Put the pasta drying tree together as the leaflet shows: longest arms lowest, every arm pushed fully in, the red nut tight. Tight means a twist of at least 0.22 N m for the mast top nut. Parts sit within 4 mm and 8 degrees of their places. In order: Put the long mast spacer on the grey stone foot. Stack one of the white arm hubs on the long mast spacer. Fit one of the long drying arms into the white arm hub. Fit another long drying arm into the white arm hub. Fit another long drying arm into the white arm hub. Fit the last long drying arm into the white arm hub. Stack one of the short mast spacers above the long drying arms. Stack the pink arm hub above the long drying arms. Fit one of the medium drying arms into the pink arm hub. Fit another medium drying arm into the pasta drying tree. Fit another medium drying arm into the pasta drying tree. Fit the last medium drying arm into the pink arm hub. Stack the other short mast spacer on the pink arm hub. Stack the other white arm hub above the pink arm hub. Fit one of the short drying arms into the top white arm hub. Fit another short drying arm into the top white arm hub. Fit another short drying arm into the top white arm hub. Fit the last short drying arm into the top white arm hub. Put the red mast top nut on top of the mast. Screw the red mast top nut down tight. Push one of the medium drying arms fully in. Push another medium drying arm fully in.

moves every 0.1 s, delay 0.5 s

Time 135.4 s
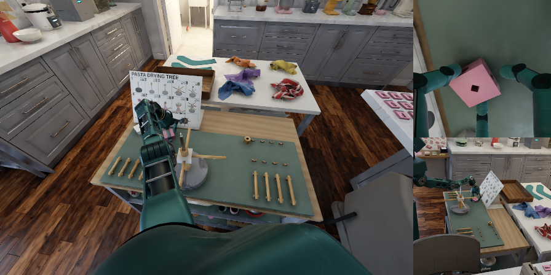C550 R446658388500600500438500422064t500457653i532518652m464521653e461598314 E465550

Ri496498500
Ri496498500
Ri496498500
Ri496498500
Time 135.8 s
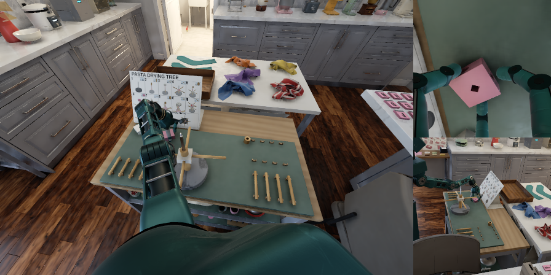C550 R446658388500600500438500422061t500457653i527516652m464521653e461598314 E465550

Ri496498500
Ri499500500
Rt500504499i496497498m506497498
Rt500508498i492495496m510494497
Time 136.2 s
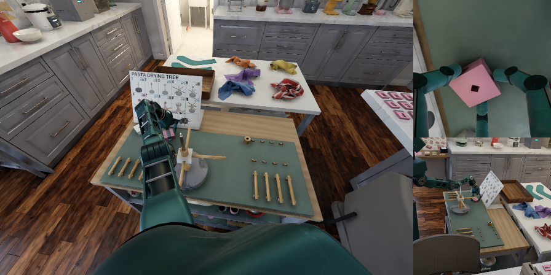C550 R446658388500600500438500422057t500457653i523513652m464521653e461598314 E465550

Rt500510498i489494495m513493497
hold
Ri492495496
hold
hold
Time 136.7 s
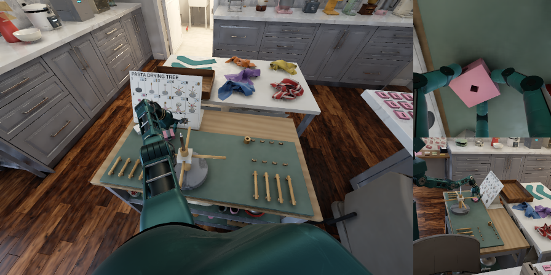C550 R446658388500600500438500422053t500458652i520511652m465520652e461598314 E465550

R500499500i493496497
R500496500e500496500
R500491500e500491500
R500486500e500485500
R501482499e500481500
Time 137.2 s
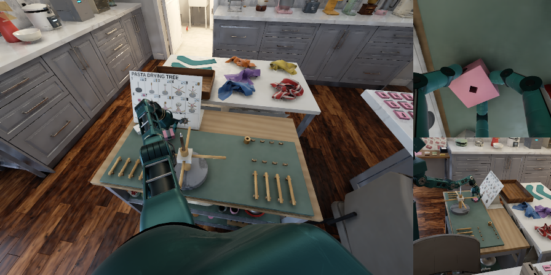C550 R446658388500600500438500422051t500459652i518510651m466520652e461598314 E465550

R500477500e500478500
R500473500e500479500
R500473500e500480500
R500476500e500480500
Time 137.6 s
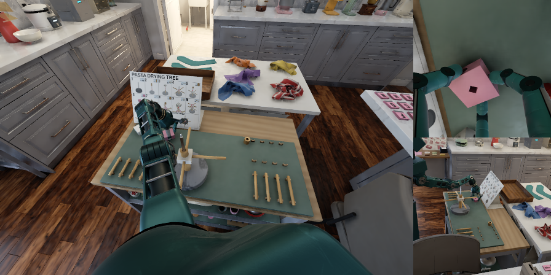C550 R446658388500600500438500422051t500459652i518510651m466520652e461597314 E465550

R500480500e500480500
R500480500i494496497m511492497e500480500
R500480500i494496497m511492497e500480500
R500480500i494496497m511492497e500480500
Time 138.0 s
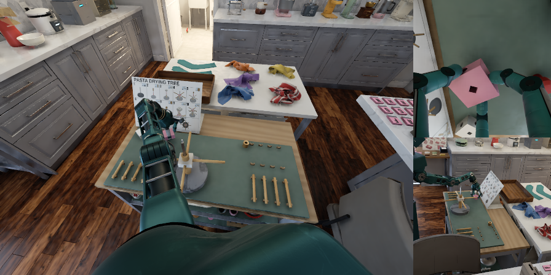C550 R446657388500600500438500422051t500459652i518510651m466520652e461597314 E465550

R500481499t500509498i494496497m511492497e500480500
R500479500i494496497m511492497e500478500
R500477500i494496497m511492497e500478500
R500478500i494496497m510492497e500478500
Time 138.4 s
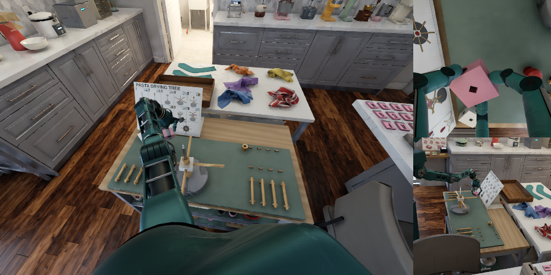C550 R446656388500600500438500422051t500459652i518510651m466520652e461597314 E465550

R500478500m510492497e500478500
R500479500m510492497e500478500
R500478500i494496498m510492497e500479500
R500479500i494496498m510492497e500479500
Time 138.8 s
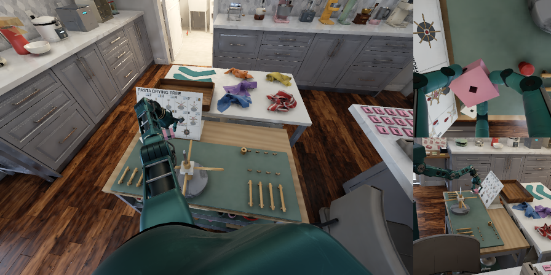C550 R446656388500600500438500422051t500459652i518510651m466520652e461597314 E465550

R500478500i494496498m510491497e500479500
R500480500i494496497m510491497e500479500
R500480500i494496497m510491497e500480500
R500480499i494496497m510491497e500480500
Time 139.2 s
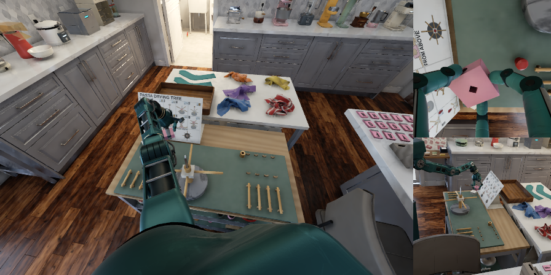C550 R446656388500600500438500422051t500459652i518510651m466520652e461598314 E465550

R500478500i494496497m510491497e500479500
R500479500i494496497m510491497e500479500
R501479500i494496497m510491497e500479500
R500478500i494496497m510491497e500478500
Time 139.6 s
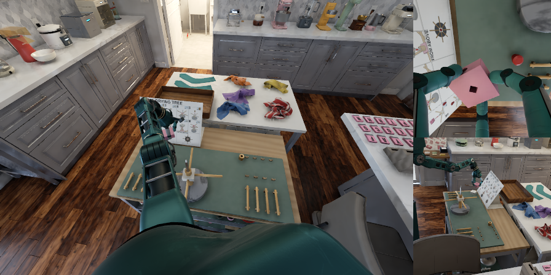C550 R446656388500600500438500422051t500459652i518510652m466520652e461597314 E465550

R500479500i494496497m510491497e500478500
R500482499i495496498m510491497e500479500
R500487499i495496498m510491497e500481500
R500492500i495496498m510491497
